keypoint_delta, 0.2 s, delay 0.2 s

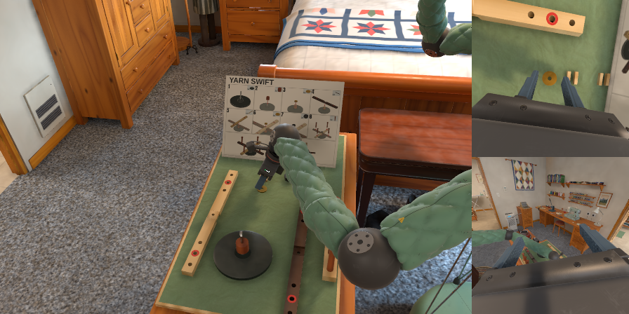R 393 296 1143, -78 7 -62, -61 -28 74, 110. L 32 909 1005, -35 93 14, 38 0 93, 46. Camera 964, -4 62 78, 100 6 0

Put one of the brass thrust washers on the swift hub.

R500500500500501499500500499 L501504503500499500499499500
